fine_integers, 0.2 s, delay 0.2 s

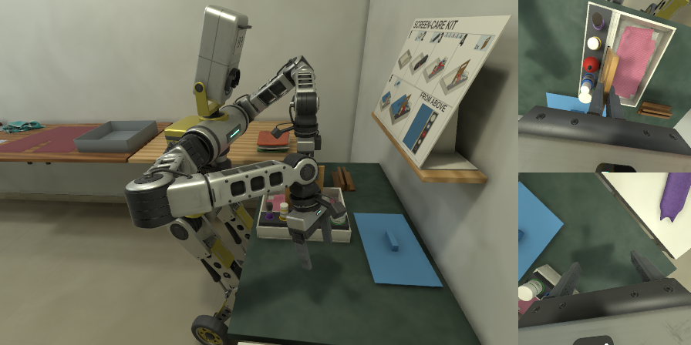R 454 -323 151, 24 -9 -97, -34 -94 0, 90. L 373 -73 219, 0 0 -100, -20 98 0, 7. Base. Camera 499 -783 619, -32 81 -49, 94 33 -6
45393,-32271,15136,30240,-5375,3945,8985,37289,-7284,21852,-3171,31238,42,747,0,0,0

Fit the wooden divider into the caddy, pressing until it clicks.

45395,-32270,15118,30240,-5375,3946,8985,37183,-7299,19913,-3177,31301,-52,0,-1,-5,-1
